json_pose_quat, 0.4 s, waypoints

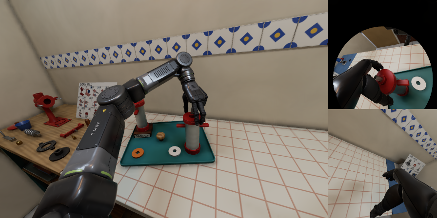R 528 -220 1140, -1 0 -100, 100 0 -1, 96, tips 15 -12 123, 21 106 124, 4 106 125, -13 107 122, -28 104 102. L 497 317 1039, -1 0 -100, 42 91 0, 88, tips 14 5 124, 24 -97 125, 7 -99 125, -10 -41 58, -22 -41 52. Head 47 21. Camera 138 68 1303, 58 68 -46, 72 -69 -11
{"right": {"position": [0.528, -0.220, 1.140], "rotation": [0.002, -0.707, -0.708, 0.002], "gripper": 0.096, "thumb": [0.015, -0.012, 0.123], "index": [0.021, 0.106, 0.124], "middle": [0.004, 0.106, 0.125], "ring": [-0.013, 0.107, 0.122], "little": [-0.028, 0.104, 0.102]}, "left": {"position": [0.497, 0.317, 1.039], "rotation": [0.003, -0.213, -0.977, -0.001], "gripper": 0.088, "thumb": [0.014, 0.005, 0.124], "index": [0.024, -0.097, 0.125], "middle": [0.007, -0.099, 0.125], "ring": [-0.010, -0.041, 0.058], "little": [-0.022, -0.041, 0.052]}, "head": [0.813, 0.369]}

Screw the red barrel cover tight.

{"right": {"position": [0.527, -0.219, 1.140]}, "left": {"position": [0.497, 0.318, 1.039], "rotation": [0.001, 0.217, -0.976, -0.001], "index": [0.024, -0.098, 0.125], "middle": [0.007, -0.098, 0.125], "ring": [-0.010, -0.041, 0.065], "little": [-0.021, -0.039, 0.059]}}
